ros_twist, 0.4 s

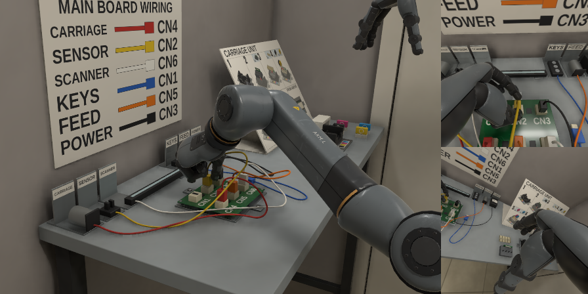R 505 12 309, 0 0 -100, 100 0 0, 96, tips 17 -13 122, 29 106 124, 6 107 125, -18 107 121. L 693 305 53, 25 -49 -84, -77 -62 13, 5, tips 13 -31 123, 25 -60 125, 6 -44 64, -13 -42 57. Base. Camera 49 827 378, 72 -62 -31, -65 -76 3

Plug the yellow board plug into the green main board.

right_twist: {linear: {x: 0.000, y: 0.000, z: 0.000}, angular: {x: 0.00, y: 0.00, z: 0.00}}
right_gripper: {position: 0.096}
right_thumb: {thumb_x: 0.000, thumb_y: 0.000, thumb_z: 0.000}
right_index: {index_x: 0.000, index_y: 0.000, index_z: 0.000}
right_middle: {middle_x: 0.000, middle_y: 0.000, middle_z: 0.000}
right_ring: {ring_x: 0.000, ring_y: 0.000, ring_z: 0.000}
left_twist: {linear: {x: -0.018, y: 0.021, z: 0.109}, angular: {x: 0.17, y: -0.09, z: -0.18}}
left_gripper: {position: 0.018}
left_thumb: {thumb_x: 0.007, thumb_y: 0.019, thumb_z: 0.000}
left_index: {index_x: 0.003, index_y: -0.024, index_z: 0.000}
left_middle: {middle_x: 0.000, middle_y: 0.002, middle_z: 0.020}
left_ring: {ring_x: 0.000, ring_y: 0.002, ring_z: 0.012}
cmd_vel: {linear: {x: 0.000, y: 0.000}, angular: {z: 0.000}}
